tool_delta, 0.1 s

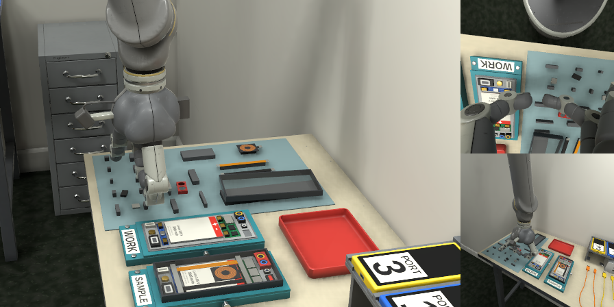R -119 545 986, -1 100 1, -30 -1 95, 15, tips 0 -20 158, 30 122 159, 0 18 160, -30 124 157. Base. Camera 590, 1 44 90, 100 -1 0

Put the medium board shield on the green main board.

R493550501499500497501t500500501i500503497m500500500r500500501 B500500500
